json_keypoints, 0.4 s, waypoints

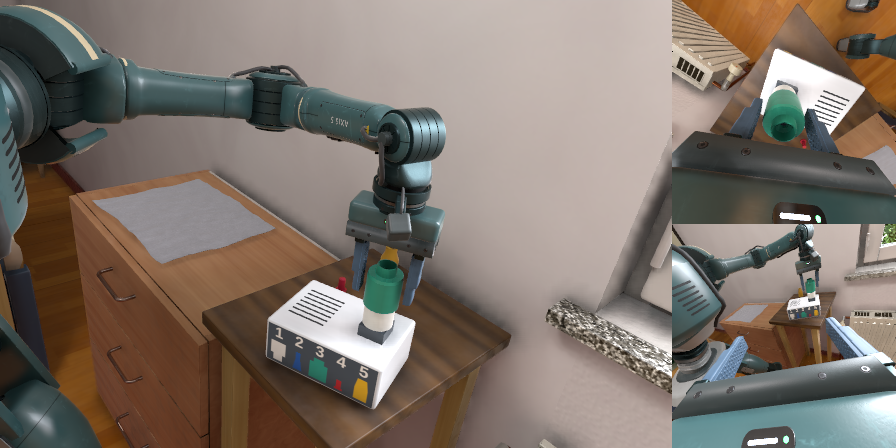R 314 -248 1056, 12 98 -17, 99 -13 -5, 110. L 504 227 936, 0 0 -100, -98 19 0, 59. Base. Camera 497 -346 1312, -10 88 -46, 98 17 11
{"right": {"points": [299.4, -365.2, 1076.8, 249.2, -239.5, 1058.9, 378.0, -256.2, 1052.8]}, "left": {"points": [504.3, 226.7, 1055.7, 465.2, 234.1, 935.8, 542.6, 219.0, 935.6]}, "base": [0.0, 0.0, 0.000]}

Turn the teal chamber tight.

{"right": {"points": [299.4, -365.2, 1076.7, 249.2, -239.5, 1058.8, 378.0, -256.2, 1052.7]}, "left": {"points": [504.2, 225.9, 1055.5, 475.6, 200.1, 935.2, 533.7, 253.4, 935.8]}, "base": [0.1, -0.2, 0.000]}
